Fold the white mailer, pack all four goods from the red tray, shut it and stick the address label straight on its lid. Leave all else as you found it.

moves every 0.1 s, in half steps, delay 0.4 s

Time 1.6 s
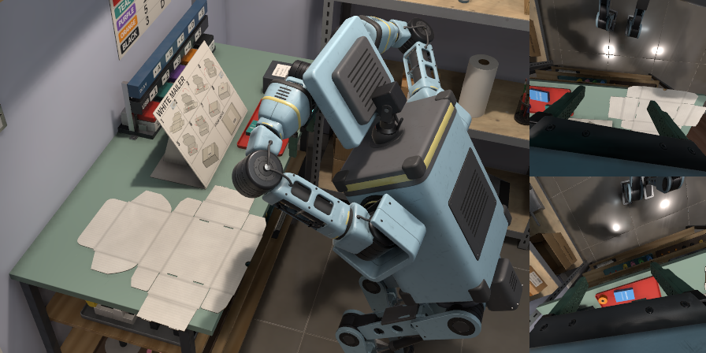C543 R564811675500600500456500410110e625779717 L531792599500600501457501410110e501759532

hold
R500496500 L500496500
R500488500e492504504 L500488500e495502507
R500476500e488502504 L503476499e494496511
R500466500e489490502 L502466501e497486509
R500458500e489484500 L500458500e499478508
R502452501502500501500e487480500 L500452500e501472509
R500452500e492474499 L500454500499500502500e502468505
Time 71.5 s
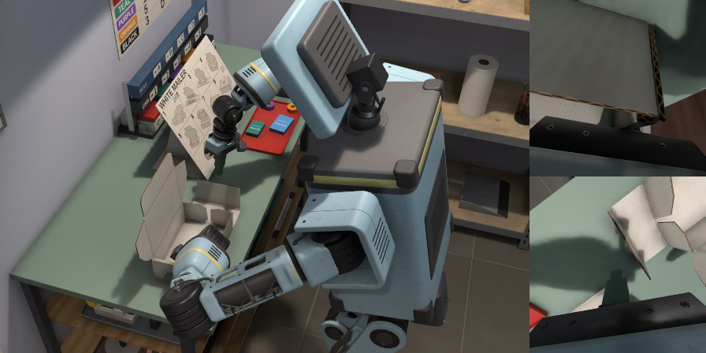C543 R469841623484597484445477419000e540752660 L440855534442580517472500404009e466782454

Re497502497
hold
hold
hold
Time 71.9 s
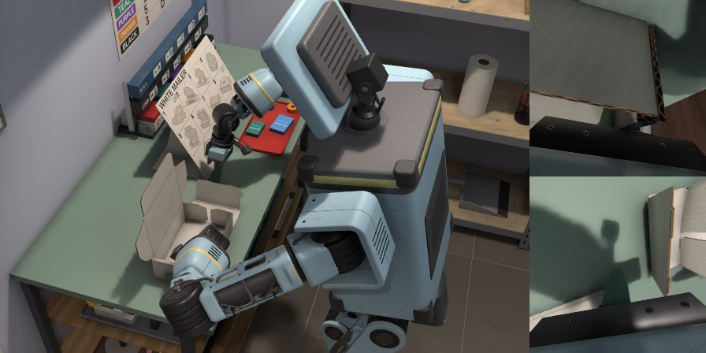C543 R467854625484596477474474407000e538762659 L440855534442580517472500404009e466782454

R498504499
R498506499
hold
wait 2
R497512473489500500500
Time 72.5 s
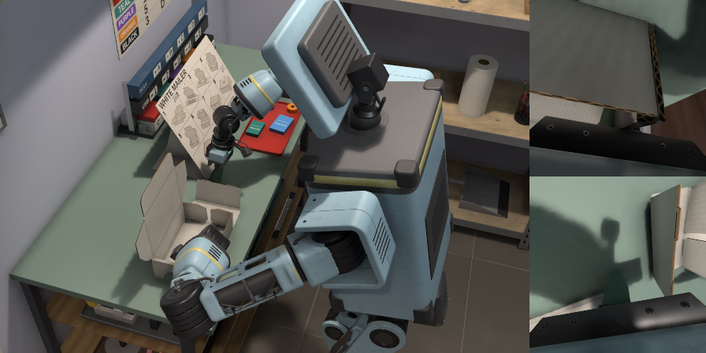C543 R467854625484596477473474407000e538762658 L440855534442580517472500404009e466782454

R492520446478500503500
R487520431480500503500
R481510434486500503500
R485504452490500503500
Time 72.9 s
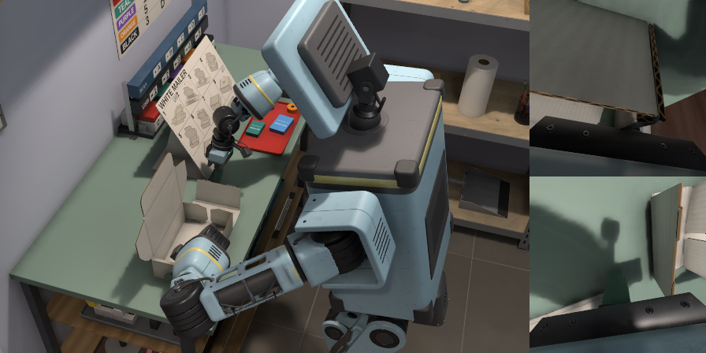C543 R466855623484595474473471408000e538763658 L440855534442580517472500404009e466782454

R492502474493500502500
R496496488495502502500
R496488494494502504500
R496478494491502507500
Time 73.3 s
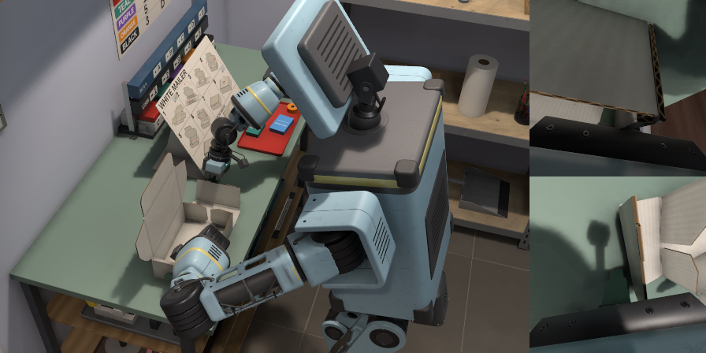C543 R464858610482591463474459412000e536769655 L440855534442580517472500404009e466782454

R495472490490502509500
R495470485488504509500
R494470481488504510500
R492470476489506513500
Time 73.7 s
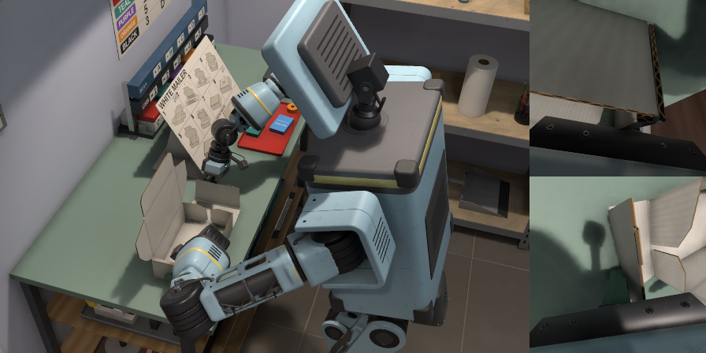C543 R463855608478589459475454415000e538769657 L440855534442580517473500404009e466782454

R492472474491506514500
R493484483493504508500
R496496492e497496501
hold
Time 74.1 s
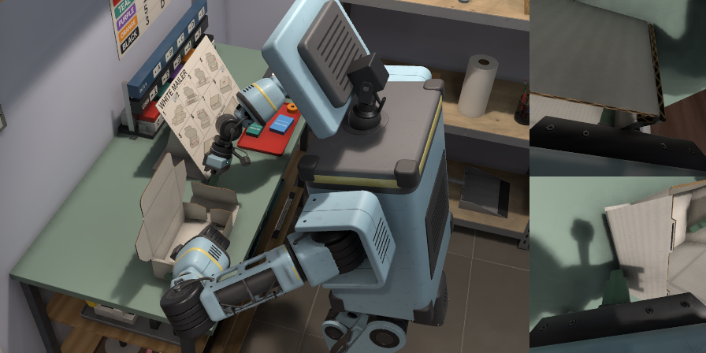C543 R462848605470583453476446419000e542768660 L440855534442580517473500404009e466782454

hold
R505518521506498496500
R510538542515496488500
R511552540521494482500
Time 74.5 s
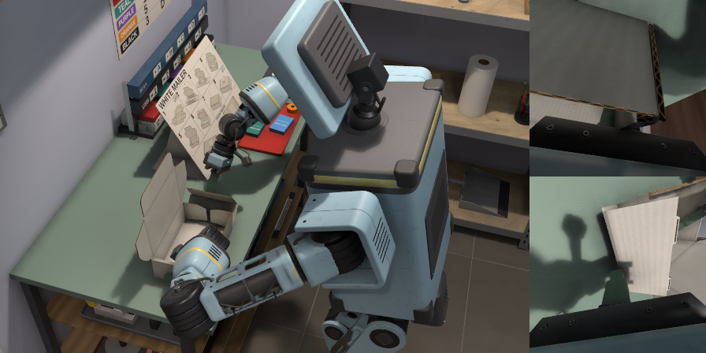C543 R462846603466580451477443421000e542766660 L440855534442580517473500404009e466782454

R507554528526494480500
R500540511523496485500
R496520492513498492500
R494506481503500499500
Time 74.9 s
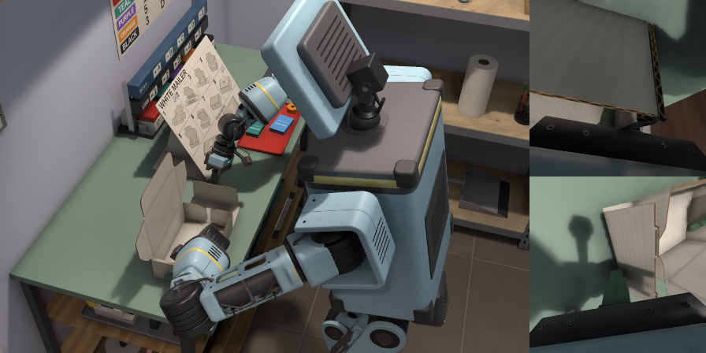C543 R463851608471585457475450417000e542767660 L440855534442580517473500404009e466782454

R494500476494502504500
R492490476483504511500
R490476480477506517500
R490462475480508520500e528496523
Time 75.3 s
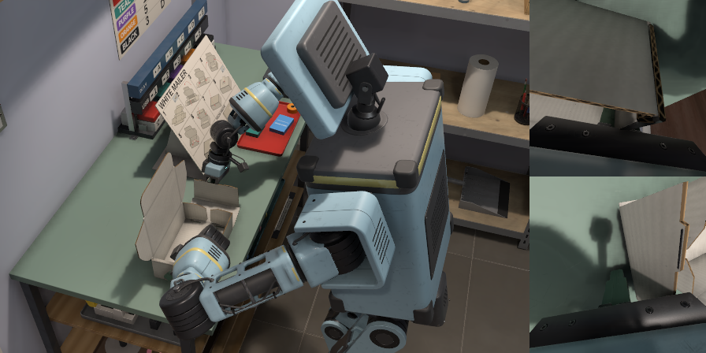C543 R463857609480593468474464411000e535767655 L440855534442580517473500404009e466782454

R489454466484508520500e517482517
R487458459491508518500
R486468457497508514500
R486478457498508510500
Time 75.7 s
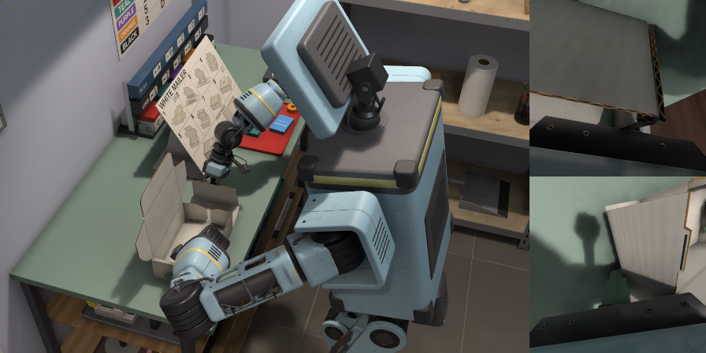C543 R462853604468584457475449418000e539768658 L440855534442580517473500404009e466782454

R488488462500506511524
R495498483503506510500e495498496
R502500505502506507530e511504506
R502490511502506507500
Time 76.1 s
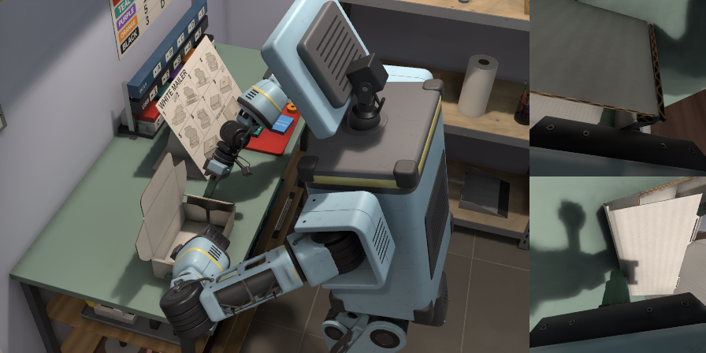C543 R459846596457579456477443421000e539764659 L440855534442580517472500404009e466782454

R499480504503506510519
R493484491504508512500
R487492478503510514512
R483500470507512515500
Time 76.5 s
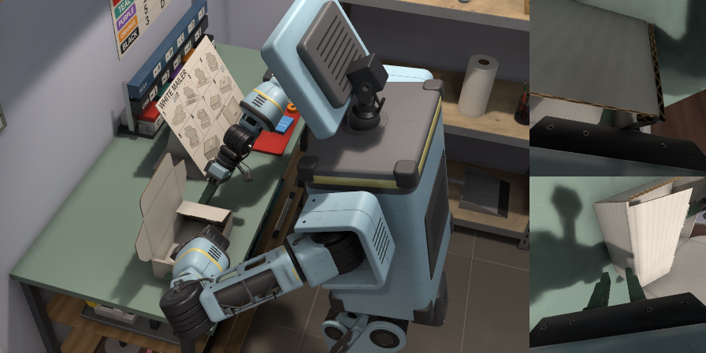C543 R459844594449576460477443421030e539764659 L440855534442580517472501404009e466782454

R482500468512512515500
R487500478509508510500
hold
hold
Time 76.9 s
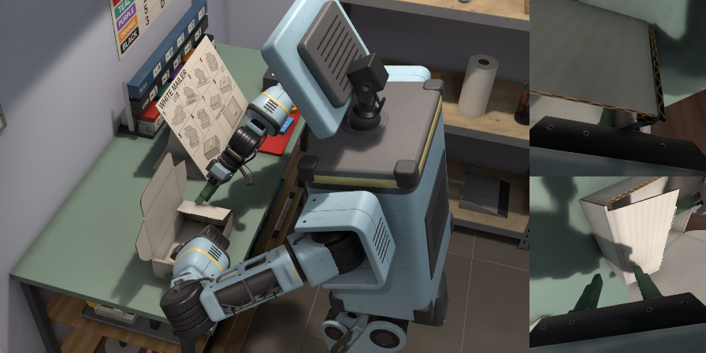C543 R457841590439572467477444421056e542773659 L440855534442580517472500404009e466782454

hold
hold
hold
R497502501
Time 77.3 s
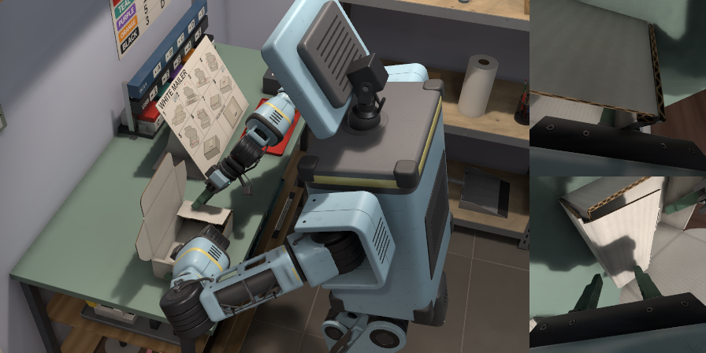C543 R456841587435570472476446419056e541777657 L440855534442580517472500404009e466782454

hold
hold
hold
R490504488508504507494
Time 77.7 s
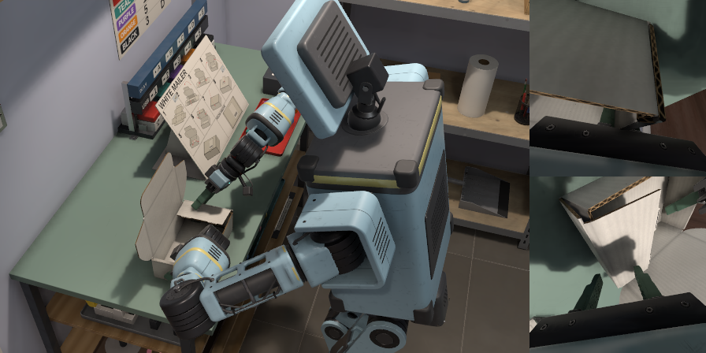C543 R456841587435570472476446419056e541777657 L440855534442580517472500404009e466782454

R484508475515508512491
R489510479521508506500e470516472
R494508494525504496495
R497510497526500492500
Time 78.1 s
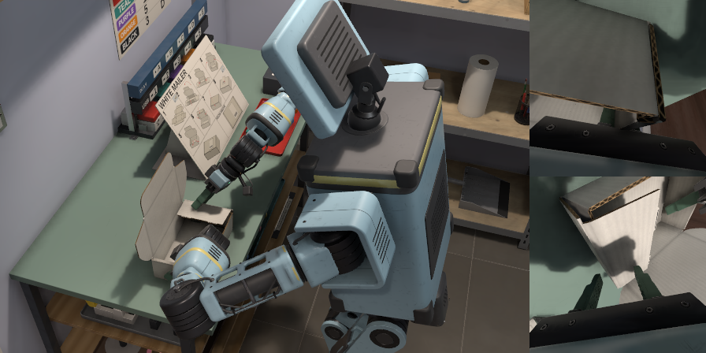C543 R455841587433570474477447418054e541779656 L440855534442580517472500404009e466782454

R498510495526498492490
R499516497529498491490
R499518496531498490490
R501520498534500489500
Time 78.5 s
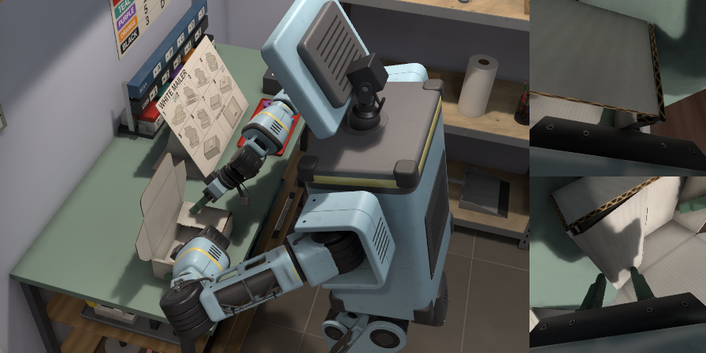C543 R454843585432573489474463411042e534779650 L440855534442580517473500404009e466782454

R499522497532498488490
R501524503522498491490
R501526503511498493491
R504530506
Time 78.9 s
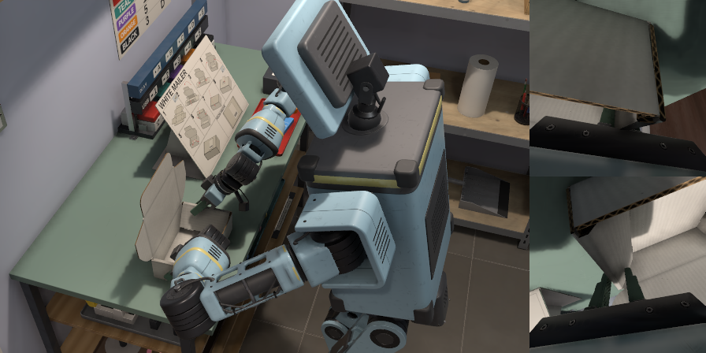C543 R454844586436577506472484405025e529777646 L440855534442580516473500404010e466782454

R504534508
R504544508
R504556508
R504566508
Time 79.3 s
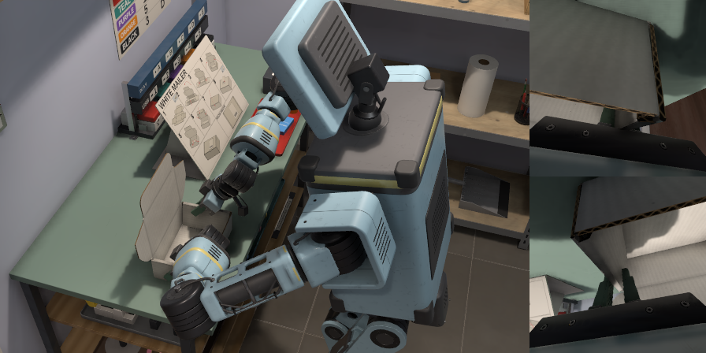C543 R454845587439577517472499404016e523776641 L440855534442580516473500404009e466782454

R504576508
R493504502501500498500 L493504502500500500500
hold
hold
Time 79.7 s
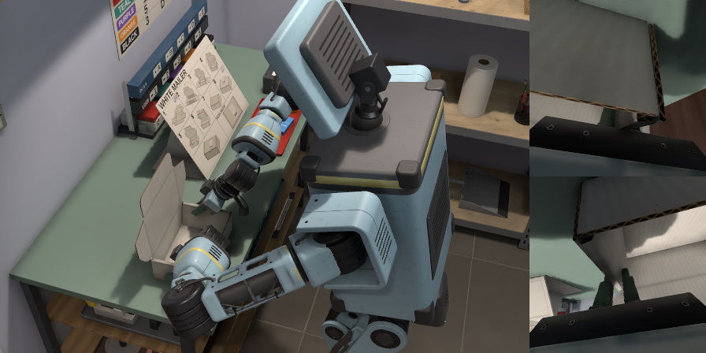C543 R454845587437576516473498404016e524776641 L440855534442580516473500404009e466782454

hold
hold
R498510493507502486518 L499508502
R498516489513504475521 L499512502
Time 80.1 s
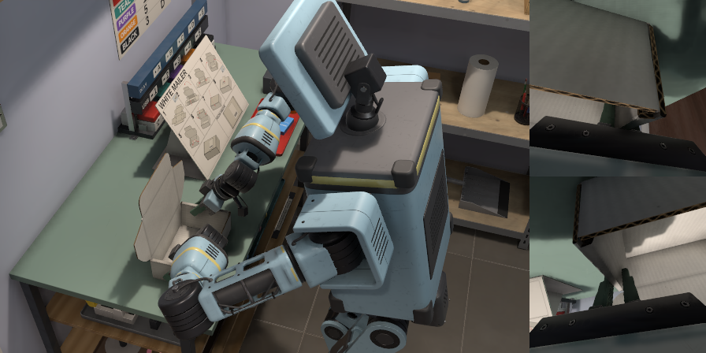C543 R453846587437576516473497404016e524777642 L439855534443581515474500404010e466782454

R499526491515504476500
R501534498513502481503
R502538505509502486500 L500514500
R502534505506502489500
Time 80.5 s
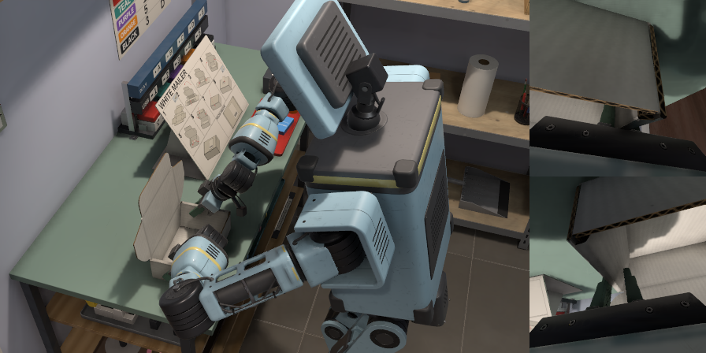C543 R453846586443580520471504404036e521775637 L439855534443580516474500404010e466782454

R502522505498500493500
R500510506489500500490
R501504509488500504489
R500500511488500504482
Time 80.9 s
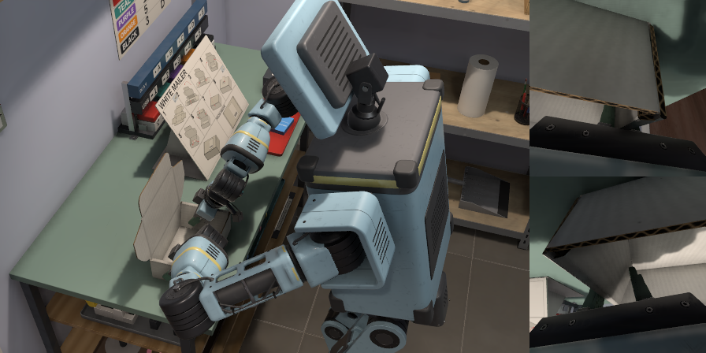C543 R453853586452584527471514405040e517777632 L439855534443580516473500404009e466782454

R498502510490502503500
R499504508493502502490
hold
R497504503503502499496
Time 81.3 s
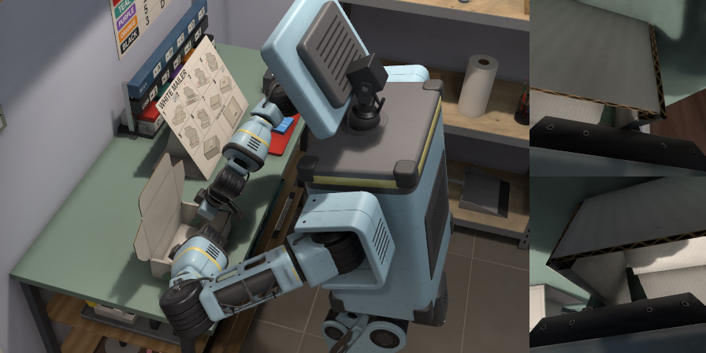C543 R454853587451585520471506404026e519777635 L439855534443580516473500404010e466782454

hold
R497504501503500499497
R497514501
R497524501
